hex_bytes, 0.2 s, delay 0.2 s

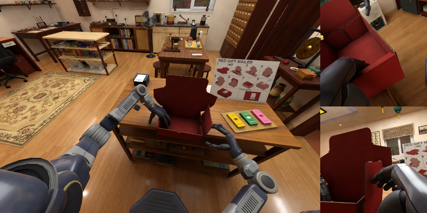R 253 489 279, -70 41 59, 27 -62 74, 70, tips 15 4 124, 21 89 126, 4 89 125, -12 90 122, -27 90 109. L -9 557 397, 0 98 -18, -96 5 26, 96, tips 16 12 123, 21 -105 124, 4 -107 125, -12 -107 121, -28 -105 102. Base. Camera 1393, 0 71 70, 100 0 0

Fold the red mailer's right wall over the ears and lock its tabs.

80B80D8347B98748125F280182B8007FF7DB80280080080080080080080080080080280F8097DC805801148800800800800800800800800800800800800800800800800800800
